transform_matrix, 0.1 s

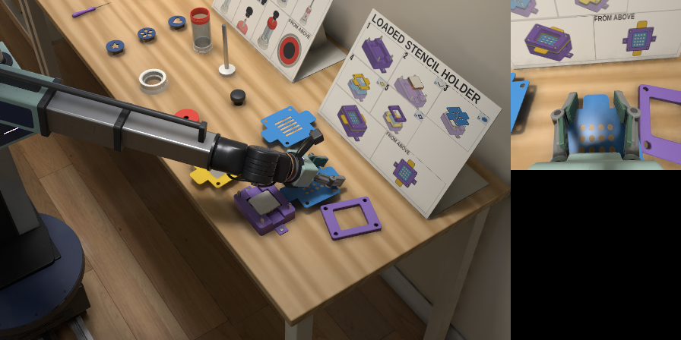R 629 709 814, 5 82 -56, 100 -6 0, 60. Base. Camera 1499 -34 2088, -57 35 -74, 55 84 -2
matrix: 0.031 0.998 0.048 0.629 0.563 -0.058 0.824 0.709 0.826 0.001 -0.564 0.814; gripper: 0.060
base: 0.000 0.000 0.000

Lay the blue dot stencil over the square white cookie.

matrix: 0.031 0.998 0.048 0.629 0.564 -0.057 0.824 0.709 0.825 0.002 -0.565 0.814; gripper: 0.040
